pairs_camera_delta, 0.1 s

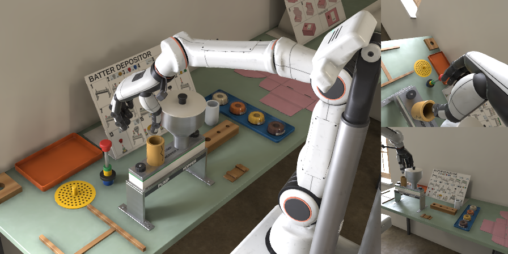R -146 -4 1637, 6 74 67, -96 -15 25, 66, tips 21 23 176, 30 110 178, 5 110 178, -18 111 173, -39 113 155. Base. Camera 1276, 3 -80 -60

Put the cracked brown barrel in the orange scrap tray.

position x=+34 y=+11 z=-8 rotation rx=+0.3 ry=+0.8 rz=-1.8 grip=+1 thumb thumb_x=+0 thumb_y=+0 thumb_z=+0 index index_x=+0 index_y=+0 index_z=+0 ring ring_x=+0 ring_y=+0 ring_z=+0 little little_x=+0 little_y=+0 little_z=+0 | base forward=+0 left=+0 turn_left=+0.0
